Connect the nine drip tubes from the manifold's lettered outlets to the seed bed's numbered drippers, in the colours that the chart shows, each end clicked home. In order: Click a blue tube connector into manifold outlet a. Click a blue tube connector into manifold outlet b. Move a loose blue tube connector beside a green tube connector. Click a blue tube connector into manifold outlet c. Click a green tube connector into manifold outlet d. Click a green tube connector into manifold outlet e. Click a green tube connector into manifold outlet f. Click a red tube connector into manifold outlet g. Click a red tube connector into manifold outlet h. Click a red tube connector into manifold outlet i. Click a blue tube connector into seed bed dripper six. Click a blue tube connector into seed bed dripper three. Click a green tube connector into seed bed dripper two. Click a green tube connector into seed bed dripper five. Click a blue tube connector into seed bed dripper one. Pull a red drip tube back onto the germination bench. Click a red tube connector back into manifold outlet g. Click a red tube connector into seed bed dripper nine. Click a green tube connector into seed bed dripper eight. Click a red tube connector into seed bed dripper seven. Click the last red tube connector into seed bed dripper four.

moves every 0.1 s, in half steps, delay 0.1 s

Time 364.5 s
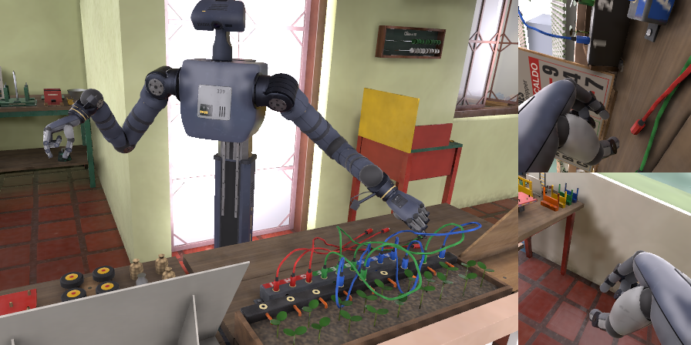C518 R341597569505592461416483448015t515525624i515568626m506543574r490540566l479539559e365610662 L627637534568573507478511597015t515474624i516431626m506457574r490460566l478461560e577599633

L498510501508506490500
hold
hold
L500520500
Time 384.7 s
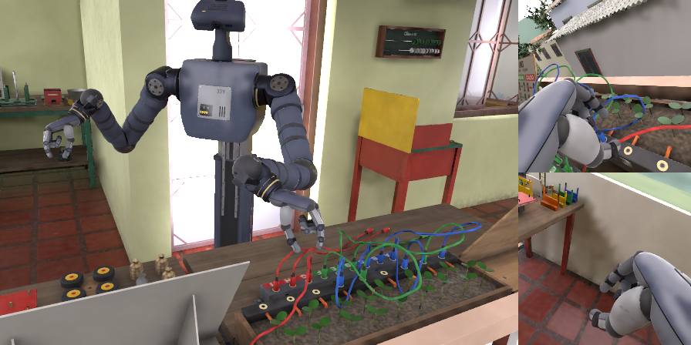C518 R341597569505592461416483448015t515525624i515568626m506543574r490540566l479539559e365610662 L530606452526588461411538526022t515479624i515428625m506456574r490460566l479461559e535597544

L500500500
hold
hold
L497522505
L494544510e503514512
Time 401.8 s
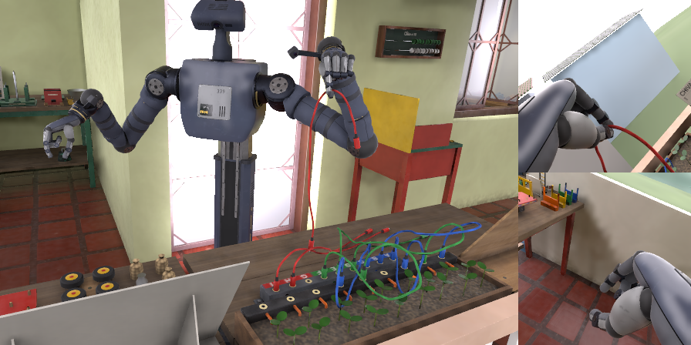C518 R341597569505592461416483448015t515525624i515568626m506543574r490540566l479539559e365610662 L541528494497577437505564577000t512458625i517449625m506455563r490458556l478458551e582575561

hold
hold
hold
hold
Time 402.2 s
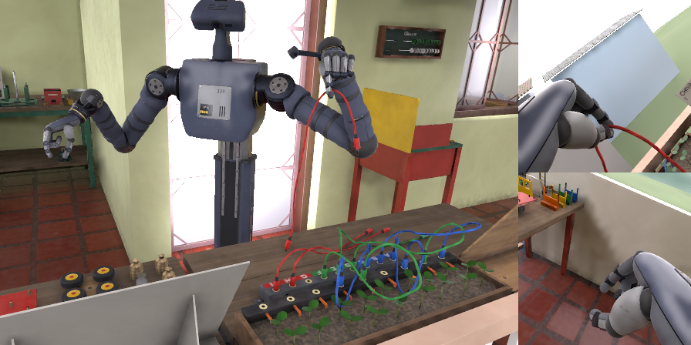C518 R341597569505592461416483448015t515525624i515568626m506543574r490540566l479539559e365610662 L541528494497577437505564577000t512458625i517449625m506455563r490458556l478458551e582575561

hold
hold
hold
hold
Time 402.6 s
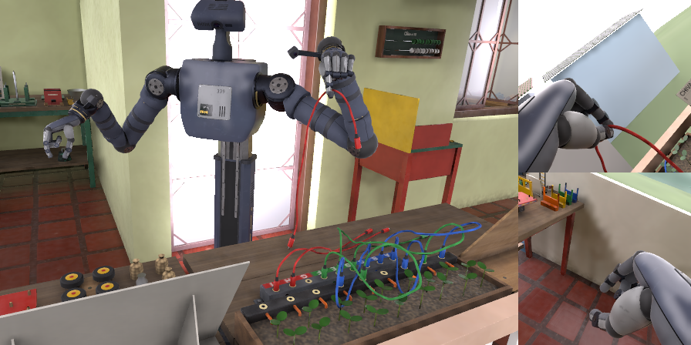C518 R341597569505592461416483448015t515525624i515568626m506543574r490540566l479539559e365610662 L541528494497577437505564577000t512458625i517449625m506455563r490458556l478458551e582575561

hold
hold
hold
hold
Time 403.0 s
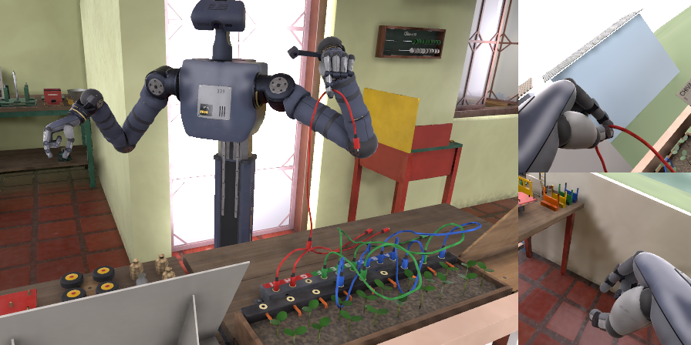C518 R341597569505592461416483448015t515525624i515568626m506543574r490540566l479539559e365610662 L541528494497577437505564577000t512458625i517449625m506455563r490458556l478458551e582575561

hold
hold
hold
hold
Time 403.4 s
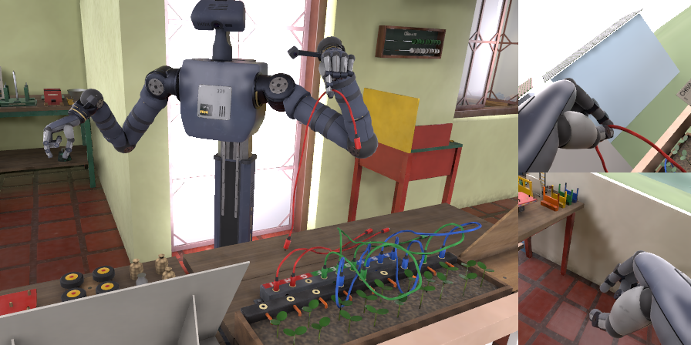C518 R341597569505592461416483448015t515525624i515568626m506543574r490540566l479539559e365610662 L541528494497577437505564577000t512458625i517449625m506455563r490458556l478458551e582575561

hold
hold
hold
hold
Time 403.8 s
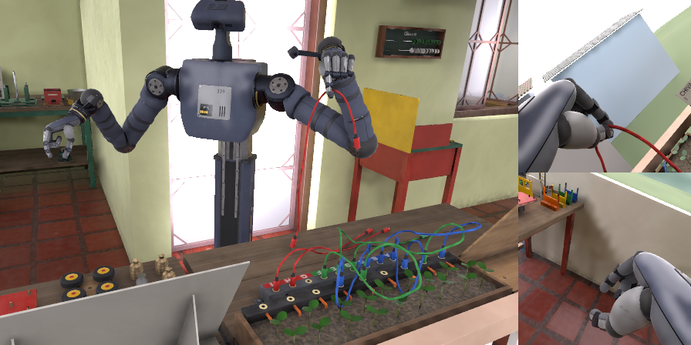C518 R341597569505592461416483448015t515525624i515568626m506543574r490540566l479539559e365610662 L541528494497577437505564577000t512458625i517449625m506455563r490458556l478458551e582575561

hold
hold
hold
hold
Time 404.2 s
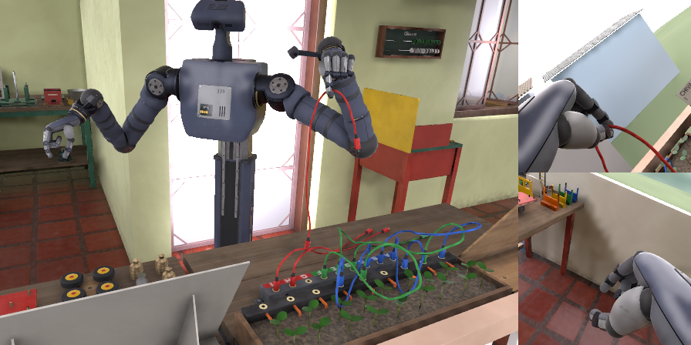C518 R341597569505592461416483448015t515525624i515568626m506543574r490540566l479539559e365610662 L541528494497577437505564577000t512458625i517449625m506455563r490458556l478458551e582575561

hold
hold
hold
hold
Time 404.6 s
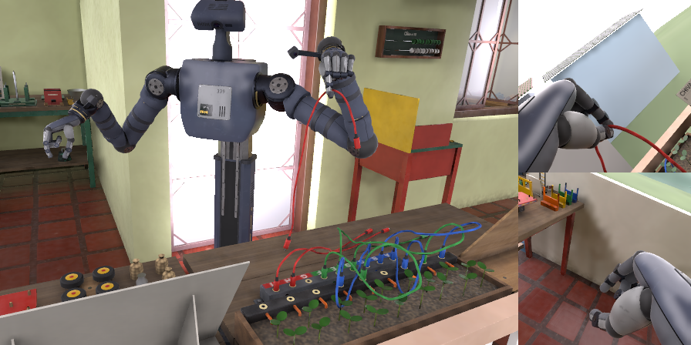C518 R341597569505592461416483448015t515525624i515568626m506543574r490540566l479539559e365610662 L541528494497577437505564577000t512458625i517449625m506455563r490458556l478458551e582575561

hold
hold
hold
hold
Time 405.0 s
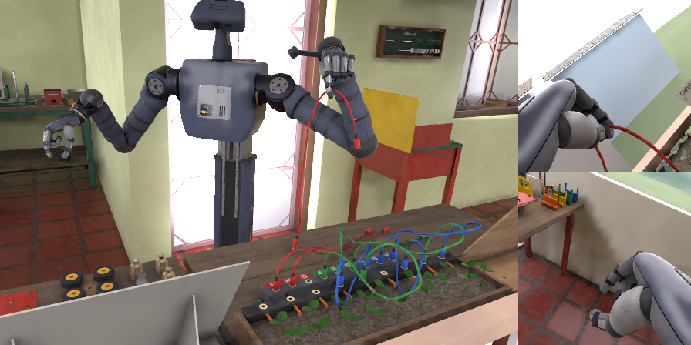C518 R341597569505592461416483448015t515525624i515568626m506543574r490540566l479539559e365610662 L541528494497577437505564577000t512458625i517449625m506455563r490458556l478458551e582575561

hold
hold
hold
hold
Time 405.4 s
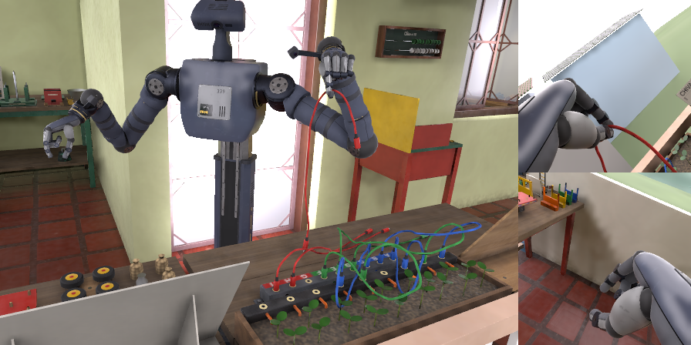C518 R341597569505592461416483448015t515525624i515568626m506543574r490540566l479539559e365610662 L541528494497577437505564577000t512458625i517449625m506455563r490458556l478458551e582575561

hold
hold
hold
hold
